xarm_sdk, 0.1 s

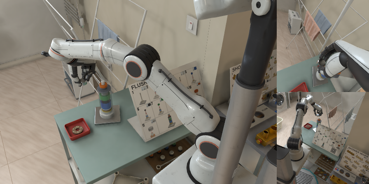R 817 81 232, 2 1 -100, 44 -90 0, 32, tips 21 40 176, 34 95 178, 9 93 178, -14 61 79, -31 60 72. Base. Camera -233 575 1035, 60 -50 -62, -65 -76 -3
arm.set_servo_cartesian([816.7, 80.6, 231.6, -179.9, -1.1, 25.8])
arm.set_gripper_position(202)
arm.move_thumb(21.4, 40.3, 175.8)
arm.move_index(34.1, 94.7, 177.8)
arm.move_middle(8.5, 93.3, 177.5)
arm.move_ring(-14.1, 61.0, 79.1)
arm.move_little(-31.2, 59.7, 71.8)
base.move(0.0, 0.0, 0.0)

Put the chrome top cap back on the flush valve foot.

arm.set_servo_cartesian([792.8, 61.2, 276.2, -179.7, -0.5, 25.8])
arm.set_gripper_position(112)
arm.move_thumb(24.4, 71.9, 165.0)
arm.move_index(31.4, 78.7, 173.4)
arm.move_middle(8.3, 77.8, 171.5)
arm.move_ring(-14.6, 60.7, 79.2)
arm.move_little(-30.5, 59.3, 72.3)
